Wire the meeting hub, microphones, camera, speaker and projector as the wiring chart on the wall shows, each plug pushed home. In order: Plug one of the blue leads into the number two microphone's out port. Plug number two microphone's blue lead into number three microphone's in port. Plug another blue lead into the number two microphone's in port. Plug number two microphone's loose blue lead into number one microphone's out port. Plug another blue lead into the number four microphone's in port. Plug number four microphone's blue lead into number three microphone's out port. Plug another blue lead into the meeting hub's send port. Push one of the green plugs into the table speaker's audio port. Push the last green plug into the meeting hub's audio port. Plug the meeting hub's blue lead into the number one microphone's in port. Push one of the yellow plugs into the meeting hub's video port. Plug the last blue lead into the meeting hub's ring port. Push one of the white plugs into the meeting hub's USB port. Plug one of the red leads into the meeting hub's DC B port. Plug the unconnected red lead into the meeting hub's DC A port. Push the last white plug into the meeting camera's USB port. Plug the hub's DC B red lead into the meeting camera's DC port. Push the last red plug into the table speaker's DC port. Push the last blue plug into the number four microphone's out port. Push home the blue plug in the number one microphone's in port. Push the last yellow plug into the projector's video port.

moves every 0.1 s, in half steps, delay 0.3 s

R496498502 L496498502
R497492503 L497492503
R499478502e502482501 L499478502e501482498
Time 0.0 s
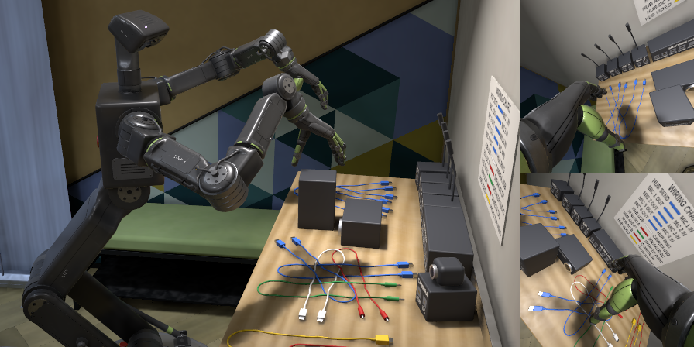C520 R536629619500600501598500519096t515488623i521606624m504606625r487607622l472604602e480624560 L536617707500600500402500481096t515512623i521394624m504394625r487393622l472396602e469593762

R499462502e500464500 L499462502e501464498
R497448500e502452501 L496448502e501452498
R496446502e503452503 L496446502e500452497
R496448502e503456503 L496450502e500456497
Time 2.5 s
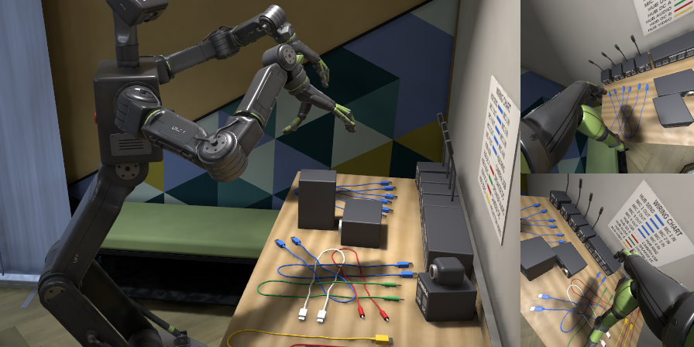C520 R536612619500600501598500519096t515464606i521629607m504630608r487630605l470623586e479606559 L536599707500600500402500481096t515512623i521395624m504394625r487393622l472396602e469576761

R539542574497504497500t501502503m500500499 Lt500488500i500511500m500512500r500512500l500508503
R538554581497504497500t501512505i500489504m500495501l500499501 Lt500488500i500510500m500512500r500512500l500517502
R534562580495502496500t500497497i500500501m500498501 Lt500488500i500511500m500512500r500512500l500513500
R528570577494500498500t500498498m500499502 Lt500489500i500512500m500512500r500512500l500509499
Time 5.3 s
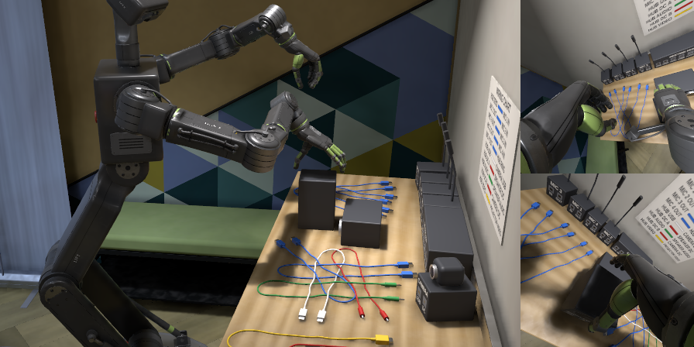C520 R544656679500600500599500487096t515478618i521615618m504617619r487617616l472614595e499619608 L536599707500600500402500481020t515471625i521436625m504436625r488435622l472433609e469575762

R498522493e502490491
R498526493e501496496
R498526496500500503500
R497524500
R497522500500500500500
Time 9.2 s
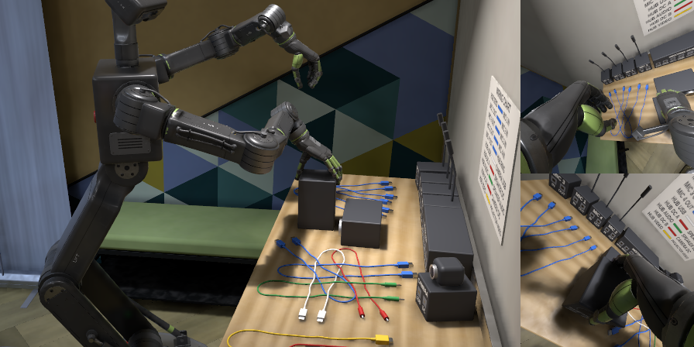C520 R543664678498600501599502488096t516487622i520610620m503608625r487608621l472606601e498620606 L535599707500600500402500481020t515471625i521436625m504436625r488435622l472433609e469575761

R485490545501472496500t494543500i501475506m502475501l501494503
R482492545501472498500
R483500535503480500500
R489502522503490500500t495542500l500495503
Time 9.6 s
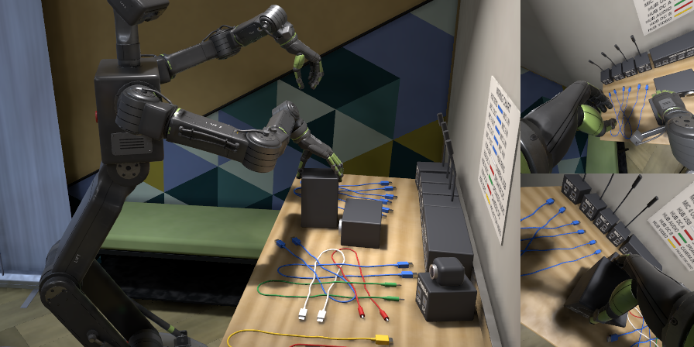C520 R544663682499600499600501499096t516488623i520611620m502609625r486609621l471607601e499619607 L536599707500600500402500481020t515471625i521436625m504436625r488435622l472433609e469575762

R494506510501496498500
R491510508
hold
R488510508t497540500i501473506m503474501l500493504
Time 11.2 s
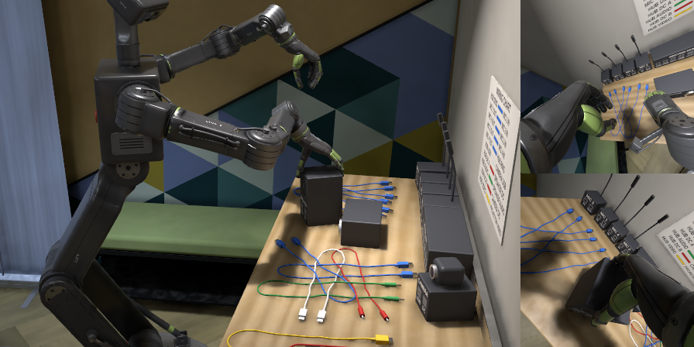C520 R544663687500600499599500514096t512486622i520616617m503615623r486616618l471611597e499618608 L536599707500600500402500481020t515471625i521436625m504436625r488435622l472433609e468575762

R498464499i500493506m500497501r501500499
R498458499i500490509m500496503r501498501
R498462499500500500500t502501501i500490508m500496504r500495504
R498476499t500501501r500495504
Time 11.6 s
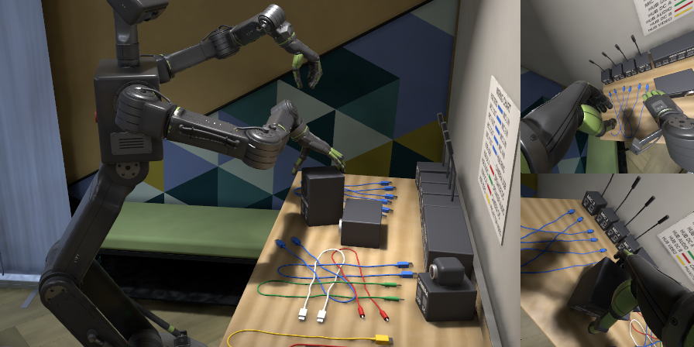C520 R543662687500600499599500514096t515477617i521629608m504622615r487622611l471615594e499617609 L536599708500600500402500481020t515471625i521436625m504436625r488435622l472433609e468575762

hold
Rt501500500
Rt500500499
hold
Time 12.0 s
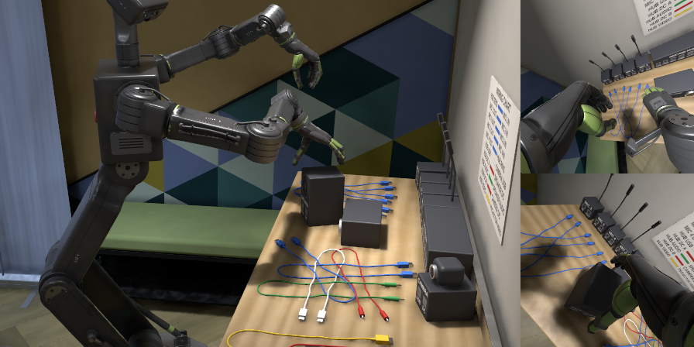C520 R543654687500600499599500514096t516477618i521617618m504617619r488618614l471614595e500614609 L536599708500600500402500481020t515471625i521436625m504436625r488435622l472433609e469575762

Rt499500500
hold
hold
R505506497500498500500
R515514492502494501500
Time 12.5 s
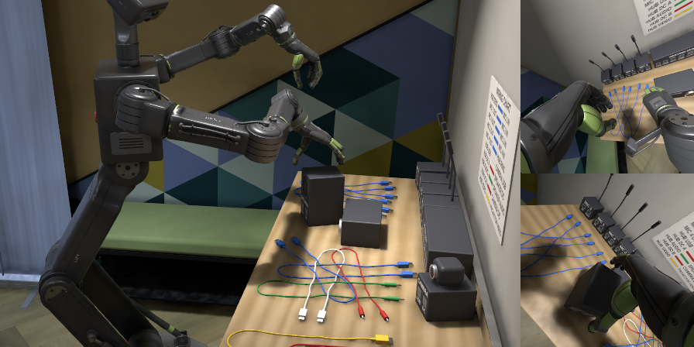C520 R543654687500600499599500514096t515478617i521616618m504617619r488617615l471614595e500614609 L536599707500600500402500481020t515471625i521436625m504436625r488435622l472433609e469575762

R519516490502494501500e495516493
R516514490500494500500
R507508495
hold
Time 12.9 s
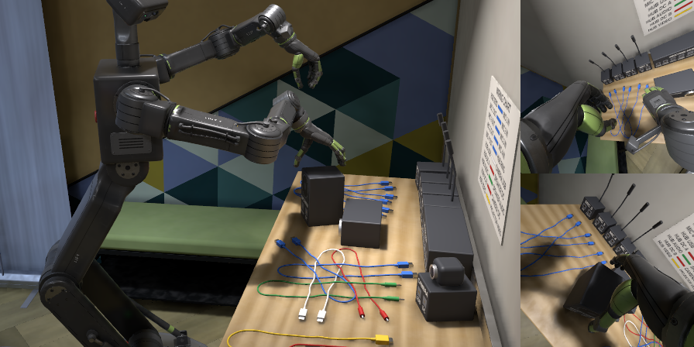C520 R545656687500600500599500516096t515478618i521616618m504617619r488617615l471614595e500614608 L536599708500600500402500481020t515471625i521436625m504436625r488435622l472433609e469575762

hold
hold
hold
R497510500
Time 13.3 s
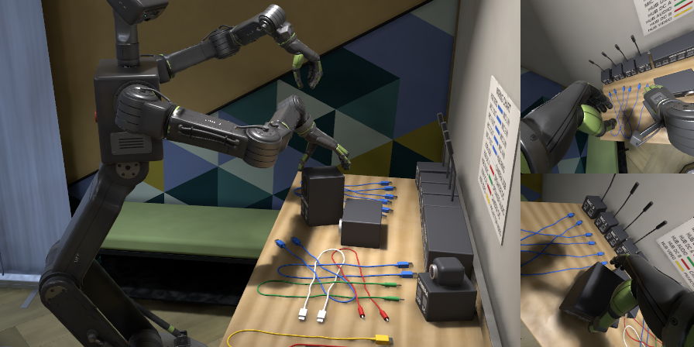C520 R547658686500600500598500519096t515478618i521616618m504617619r488617615l471614595e500616607 L536599707500600500402500481020t515471625i521436625m504436625r488435622l472433609e469575762

R499522502503500500500
R497528500
R498526499
R497524500
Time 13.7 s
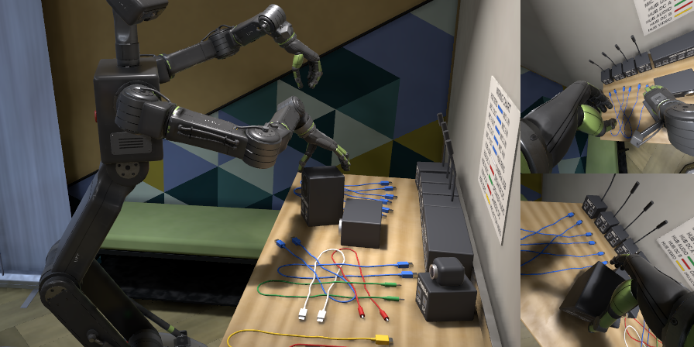C520 R547660686500600500598500518096t515478618i521616618m504617619r488617615l471614595e500616607 L536599708500600500402500481020t515471625i521436625m504436625r488435622l472433609e469575762

R497520500
R497510500
R498506499
hold
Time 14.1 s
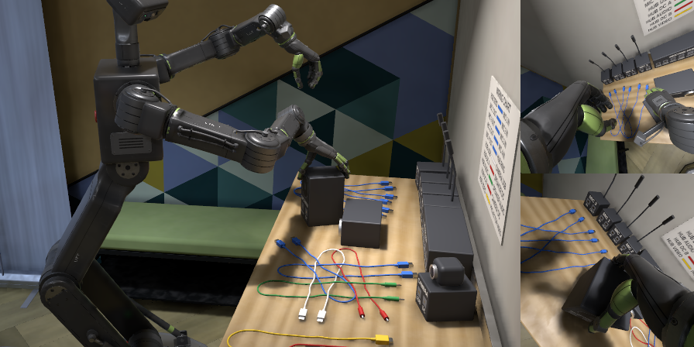C520 R547666686500600501598500518096t515477617i521616618m504617619r488617615l471614595e499619607 L536599707500600500402500481020t515471625i521436625m504436625r488435622l472433609e469575762

hold
Rt501502501
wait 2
Rt500501500i500496502m500494503r499496503l501495504
Ri500499500
Rm500495503r500496503
Rm500496503r500495503l500494504
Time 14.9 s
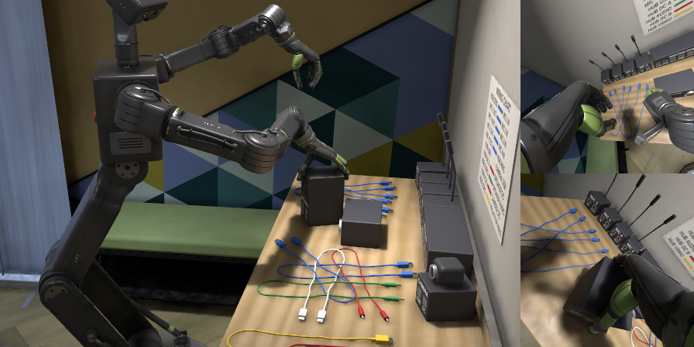C520 R547666686499600501598500519096t515477617i521616618m504617619r488617615l471614595e499620607 L536599707500600500402500481020t515471625i521436625m504436625r488435622l472433609e469575762

Ri500501499m500496502r500495503l500496503
Rm500495502r500495503
Ri500502499m500495501r500495502
Ri500502499m500495501r500499500
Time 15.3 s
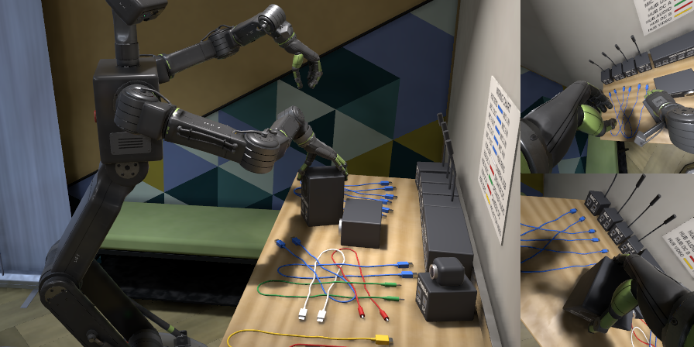C520 R547666686499600501598500519096t515477617i521615618m504611623r487612619l472609599e499620607 L536599707500600500402500481020t515471625i521436625m504436625r488435622l472433609e469575762

Rt500507503i500499501m500499500r500499500l500496502
hold
Rl500497502
Rt501504501m500498500l500499501
Rt501503501m500497501l500499501
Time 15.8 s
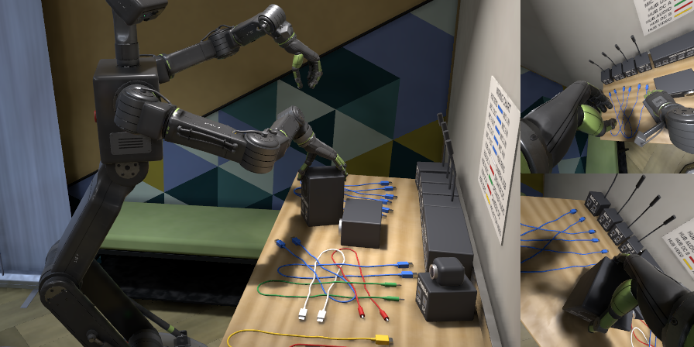C520 R547666686500600501598500519096t515478618i521616618m504606625r487608621l472608600e499620607 L536599707500600500402500481020t515471625i521436625m504436625r488435622l472433609e469575762

Rl500496503
Rt501502501
hold
hold
Rt501502501
Rr500498501
hold
hold
Rt502502501r500498501
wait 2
R494494500
R489484504498504499500
R477484512500506500500
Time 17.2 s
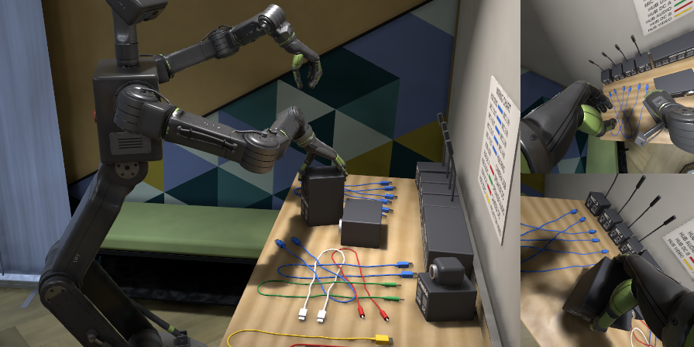C520 R547666686500600501598500519096t515480618i521615619m504606625r487608621l472608600e499620607 L536599707500600500402500481020t515471625i521436625m504436625r488435622l472433609e469575762

R463492518500506500500t500504501i500497501m500495501r500496501
R464502517t499507502r501498501
R475514510t499507502i500497501r501497501
R482522508t500506502i500498501m501493501r501496501
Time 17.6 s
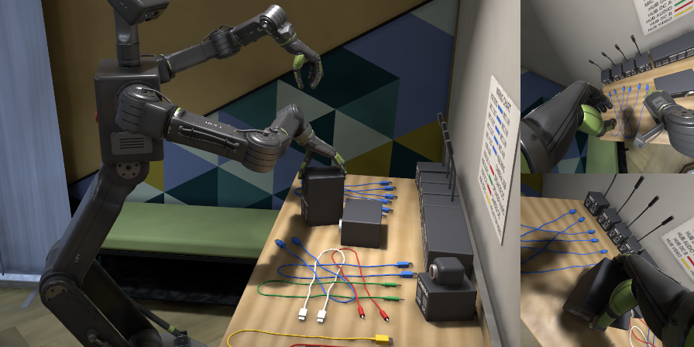C520 R546665687500600500598500517096t516482619i521615619m504607625r487608621l471607601e499619607 L536599707500600500402500481020t515471625i521436625m504436625r488435622l472433609e469575762

R485524508t501505502i500497501m501492501r501493502l502494504
Rt501507502r501495501l502495503
Rt501509502i500496502l502494504
Ri500496502r502496501
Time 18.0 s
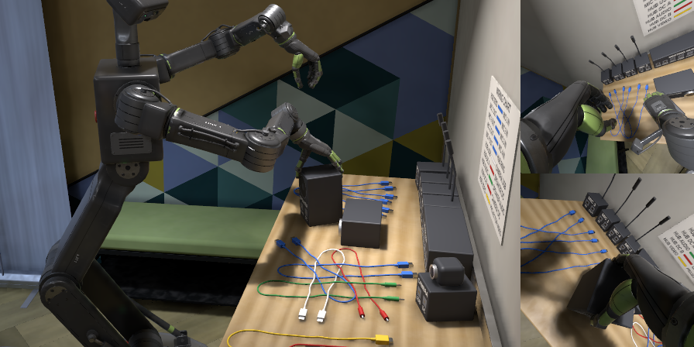C520 R544664688502600500599498515096t514486620i521612619m503609625r486611620l470610598e499619608 L536599707500600500402500481020t515471625i521436625m504436625r488435622l472433609e469575762

hold
hold
Rt501508502r502496501
hold
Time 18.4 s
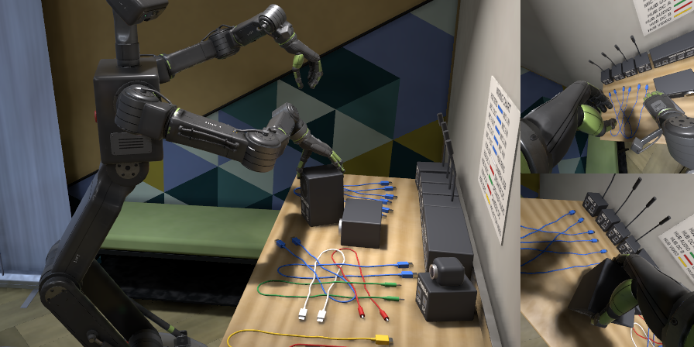C520 R544664688501600500599499516096t514488621i521613619m503610624r486612619l470611597e499619609 L536599707500600500402500481020t515471625i521436625m504436625r488435622l472433609e469575762

hold
R489510504502500501500t501504501i500497501m501495501r500499501l501497503
R497500500t501500500i500501500m500500501r499500500l499500500
R497500500t500498499i500503499m500502499r500502499l500502498
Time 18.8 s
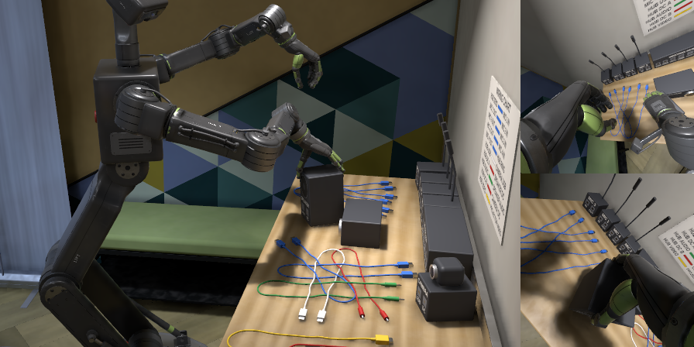C520 R544664688502600500599498516096t513488621i521613619m503610624r486612619l470612597e499619609 L536599707500600500402500481020t515471625i521436625m504436625r488435622l472433609e469575762

R496500502501500498500t499497498i500504497m500504497r500504498l500504496
Rr500503498
Rt500498499m500501499l500503497
Rr500499500
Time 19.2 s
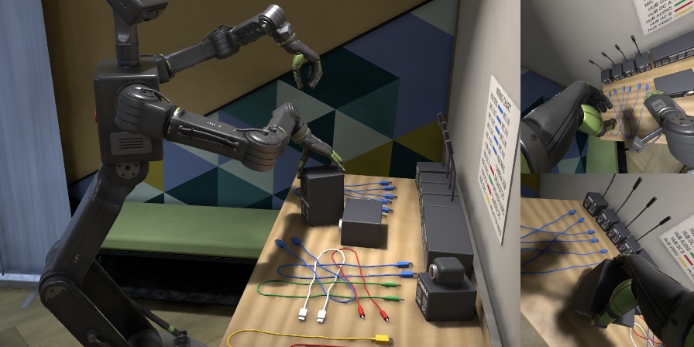C520 R544664687501600500599499516096t513487621i521615619m502612624r486614618l470612597e499619608 L536599707500600500402500481020t515471625i521436625m504436625r488435622l472433609e468575762

R496492499
R496478499m500497501r500498501
R496462499m500496501
R496454499i500499501r500497501
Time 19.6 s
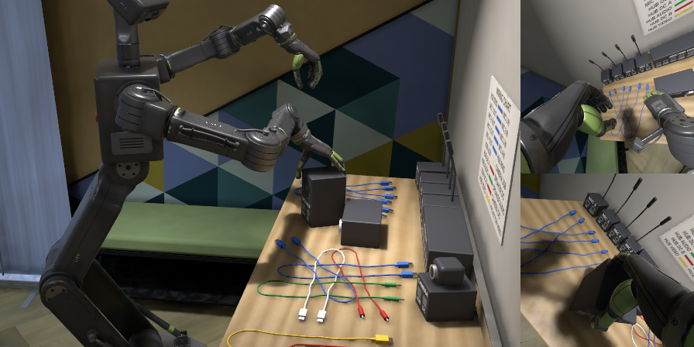C520 R544665688502600500599498516096t513484619i521618616m502617621r486618616l471612596e499619608 L536599708500600500402500481020t515471625i521436625m504436625r488435622l472433609e468575762

R496458499i500496503m500496501
R497472497i500496503m500496501r500499500
Rt501497500i500498502m501504497r501502499l499505496
Rt502496499r501502499l500503497
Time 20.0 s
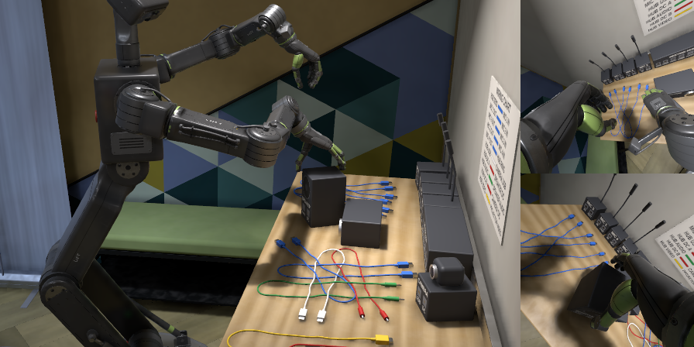C520 R544658688502600501599498516096t513484619i521617616m503614622r486616616l471612596e500616608 L536599708500600500402500481020t515471625i521436625m504436625r488435622l472433609e468575762

Rt502495499i500501500l500502499
Ri500501499m501501499
R497498500t500498499l500499500
Rl500499500
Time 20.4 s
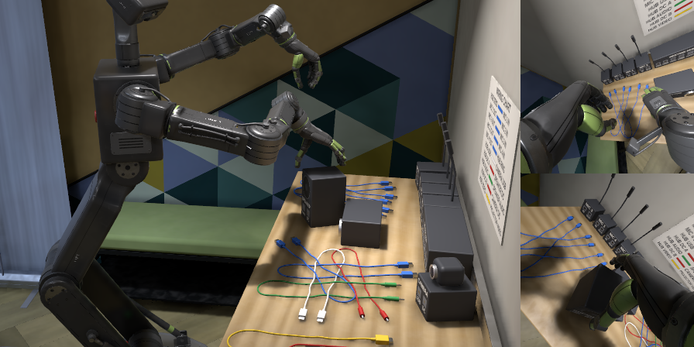C520 R544656688502600500599498516096t514481619i521615619m503616620r487617616l471615595e500615608 L536599707500600500402500481020t515471625i521436625m504436625r488435622l472433609e469575762

hold
R498496499l500500501
R501482496500502500500
R505470488499506502500
R523478467497514500500
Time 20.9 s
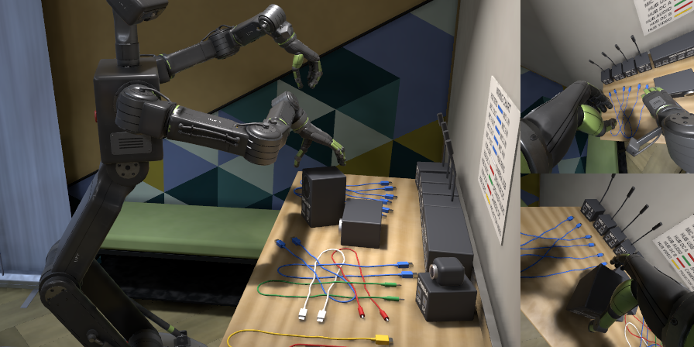C520 R544656688502600500599498516096t515478618i521616618m504617619r487617616l472613595e500615608 L536599707500600500402500481020t515471625i521436625m504436625r488435622l472433609e469575762

R546498444494520498500e499500486
R565510432496518499500e499504483
R573514431497514500500e497502479
R577516429498512499500e497500482
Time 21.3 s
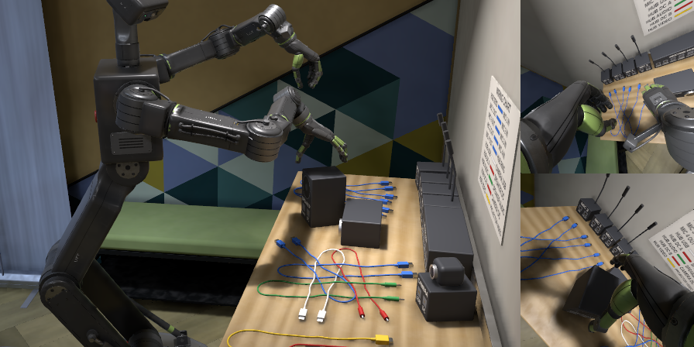C520 R546652685501600499599499511096t515478618i521616618m504617619r487617616l472613596e501612607 L536599708500600500402500481020t515471625i521436625m504436625r488435622l472433609e469575762

R575520432498512499500l500501499e498504490
R569536438501516498500
R559552448503520500500
R537568466504522501500l500501499
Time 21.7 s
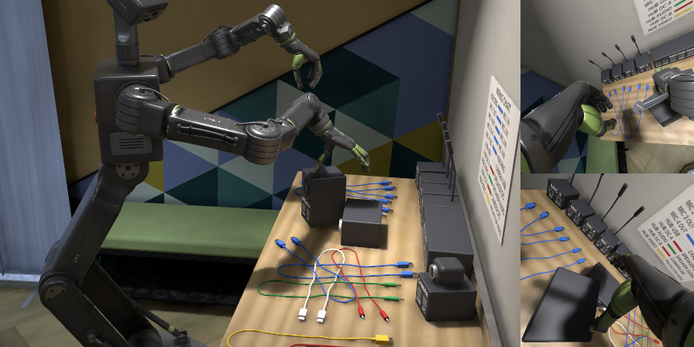C520 R562655670501600497600499499096t515478618i521616618m504617619r487617616l472613596e500613603 L536599707500600500402500481020t515471625i521436625m504436625r488435622l472433609e469575762

R517574483504520501500
R502564494503514500500
R498540499
R497518500501502498500
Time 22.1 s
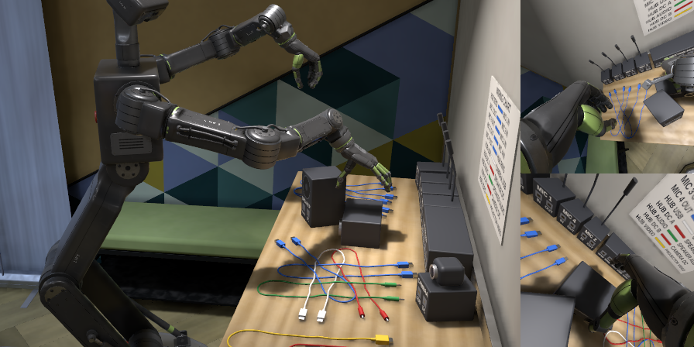C520 R575666659500600498599500486096t515478618i521616618m504617619r487617616l472612596e499616604 L536599707500600500402500481020t515471625i521436625m504436625r488435622l472433609e469575762

hold
hold
hold
hold
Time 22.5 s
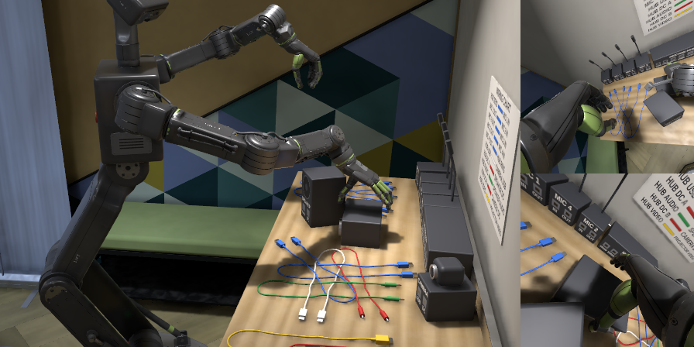C520 R576676658500600500598500479096t515478618i521616618m504617619r487617616l473612597e498620606 L536599707500600500402500481020t515471625i521436625m504436625r488435622l472433609e469575762

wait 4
R496508502
R497520503500502500500
R496528502
R497526500
R498522499
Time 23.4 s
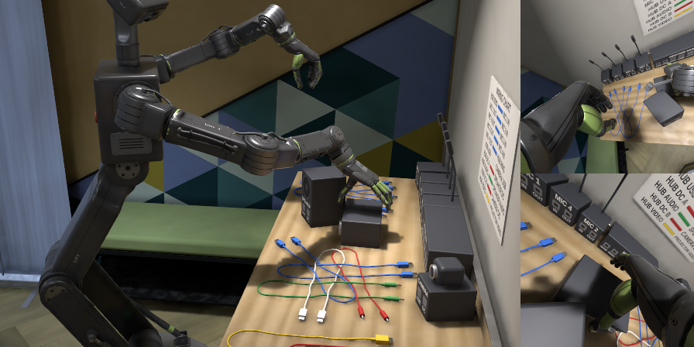C520 R575677658500600500598500479096t515478618i521616618m504617619r487617616l473612597e498621606 L536599707500600500402500481020t515471625i521436625m504436625r488435622l472433609e469575762

R498518499
R497510500
hold
hold
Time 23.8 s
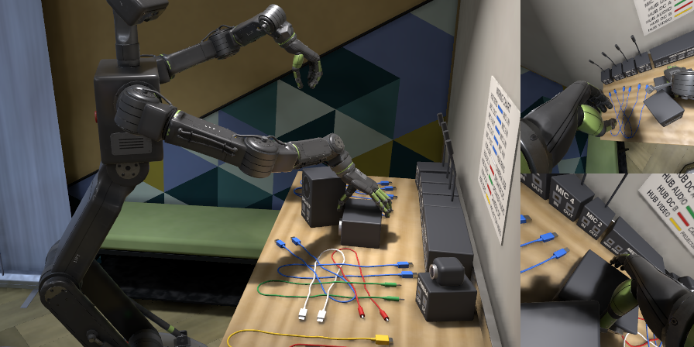C520 R575683659500600500598500478096t515478618i521616618m504617619r487617616l473612597e498623608 L536599707500600500402500481020t515471625i521436625m504436625r488435622l472433609e469575762

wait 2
Rt500505503i500496503m500495503r500495503l499490507
hold
Ri500496503m500495503r500495503
Rt501498498i500499500m500495503r500495503l500499501
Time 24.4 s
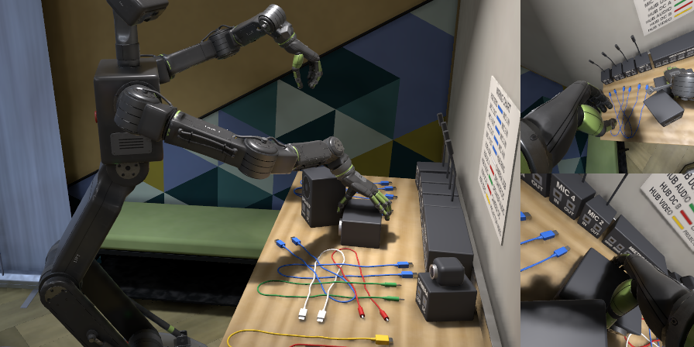C520 R575685659500600500598500478096t515479618i521615619m504616620r487616616l472610598e497624609 L536599707500600500402500481020t515471625i521436625m504436625r488435622l472433609e469575762

Rm500495503r500495503
Rm500495503r500495502
Rt500498499m500495501r500495501
Ri500501500m500494501r500495501
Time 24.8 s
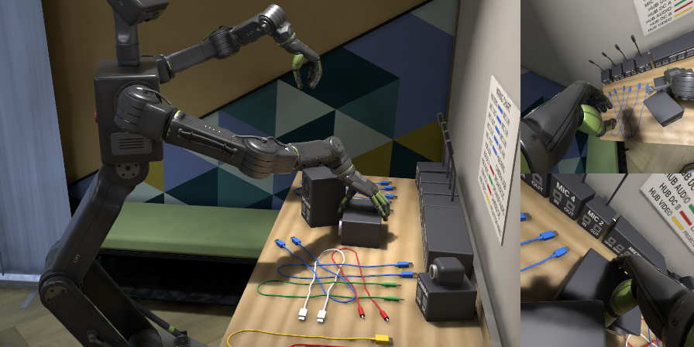C520 R576684659500600500598500478096t515480619i521613620m504610623r487610620l472605602e497624609 L536599707500600500402500481020t515471625i521436625m504436625r488435622l472433609e469575762

Rt500507503i500497501m500497500r500497501l500499501
Rt500526507i500487504m500492501r500495501l500498501
Rt501544506i500477505m500486501r500493502l500497502
Rt502546503i500477504m500483501r501491502
Rt502545502i499476505m500479501r501489502
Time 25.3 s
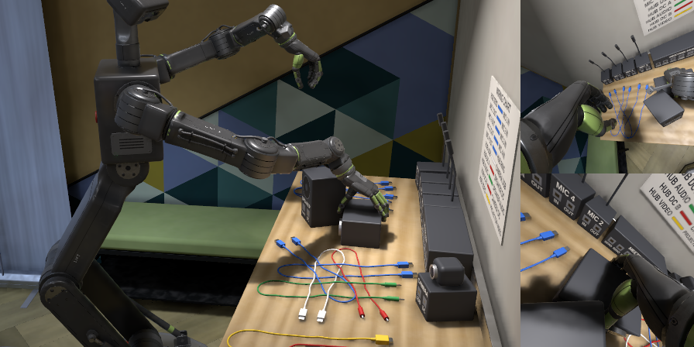C520 R576685659500600500598500478096t515479618i521612620m504606625r487606621l472605602e497624609 L536599707500600500402500481020t515471625i521436625m504436625r488435622l472433609e469575762

R497500500498502499500t501546501l500495503
hold
Rt501545501
hold
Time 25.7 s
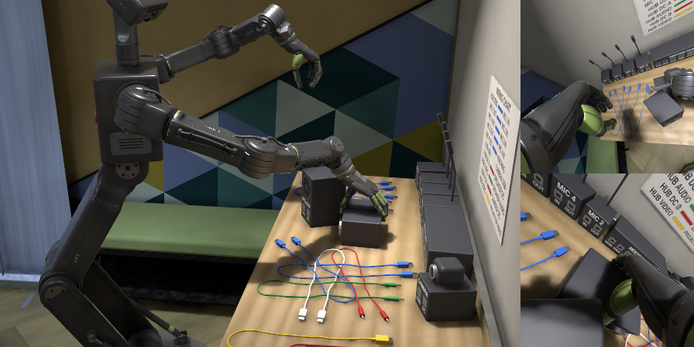C520 R575684659499600500598501479096t516487621i521608621m504606625r487606621l472605602e497624608 L536599707500600500402500481020t515471625i521436625m504436625r488435622l472433609e469575762

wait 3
Rt499544500i500474505r501491502
hold
hold
Rt499544501i500474506l500494503
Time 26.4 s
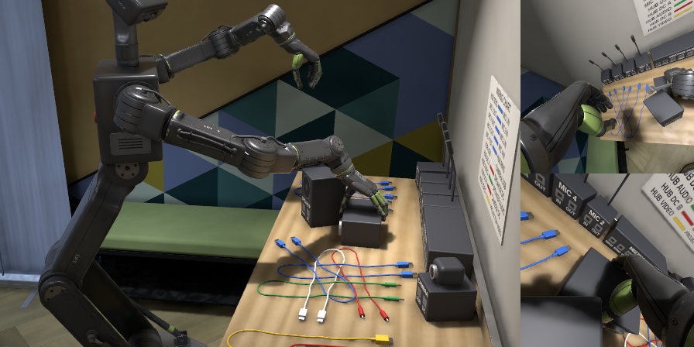C520 R575684659498600500598502480096t516487622i521610621m504608625r487608621l472606601e497623608 L535599707500600500402500481020t515471625i521436625m504436625r488435622l472433609e469575762

hold
hold
R501502490498502496500i500473506r501489503l500496502
R498502477
R498502469497502495500t497543501m500476501
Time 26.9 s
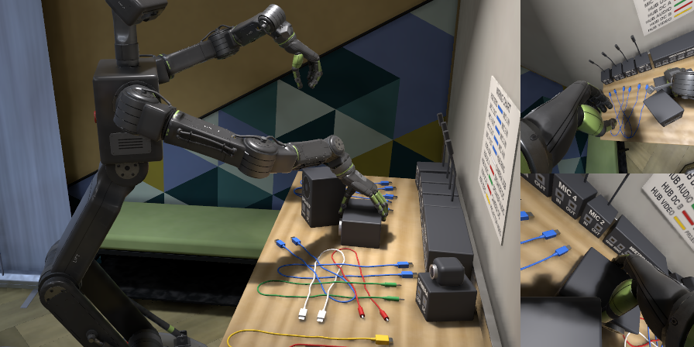C520 R575684659498600501598502480096t516486622i521610621m504608625r487608621l472606601e498623608 L536599707500600500402500481020t515471625i521436625m504436625r488435622l472433609e469575762

R497502461495500496500
R493502459497496497500t492542500i499472506m500476501r500489503
R492502461498490496500
R488502468498486496500t484541500l501498501
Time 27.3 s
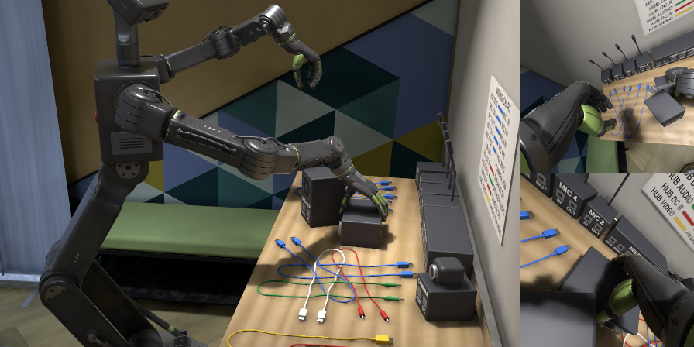C520 R575684657498600501598502482096t522487623i522611621m505608625r488608621l472606601e497623606 L536599708500600500402500481020t515471625i521436625m504436625r488435622l472433609e468575762

R488502474498484496500t480540500i500470507m501476501r501489503
R489502480498482496500t478541499i501469507l502498501
R489502485498478496500
R486502488498476496500t476541499i502468507m503475501r503488502l502498501
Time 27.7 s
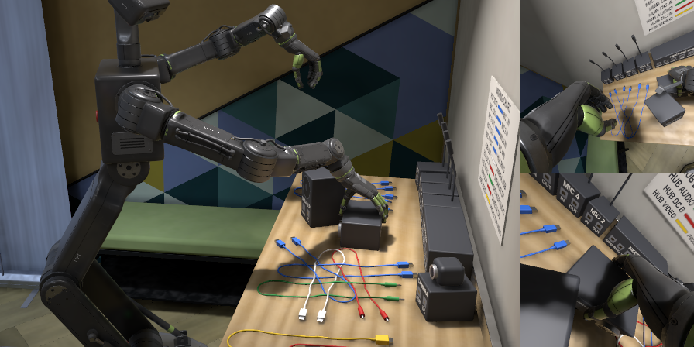C520 R574684654498600501599502490096t528489623i520612620m504608625r487607621l472605602e497623600 L536599708500600500402500481020t515471625i521436625m504436625r488435622l472433609e468575762

R484502491500474494500
R481502494500472494500t474541498i504467507
R476502497498470496500
R474502499498472496500
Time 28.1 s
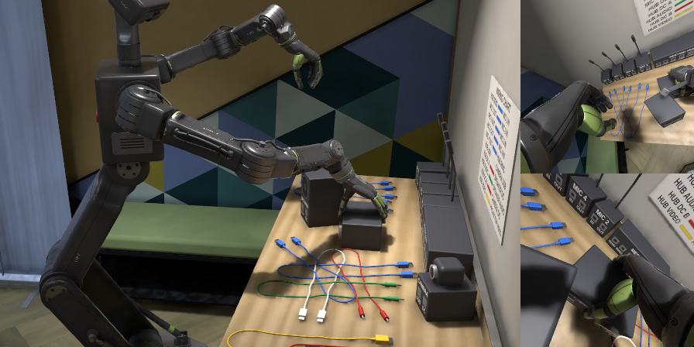C520 R573684653498600500600502499096t530491623i519613619m503609625r486607622l473604602e496623597 L536599708500600500402500481020t515471625i521436625m504436625r488435622l472433609e469575762

R473502503500474494500t474541498m504474501r504488503
R479504503501480496500
R485504503501484496500
hold
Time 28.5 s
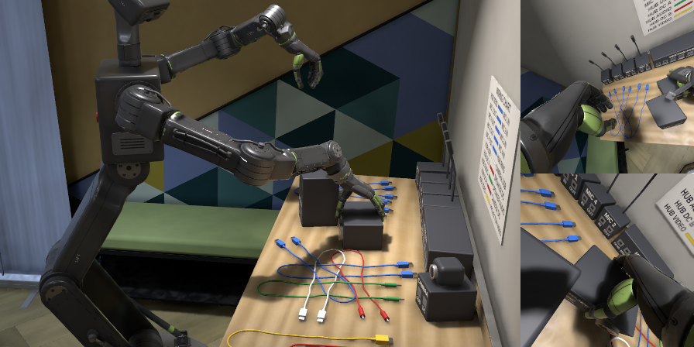C520 R570684653498600499599502511096t527491623i519614619m503610625r487608621l473605601e495622593 L536599707500600500402500481020t515471625i521436625m504436625r488435622l472433609e469575762

hold
Rt478541497i504467508m504474501r504486503
hold
hold
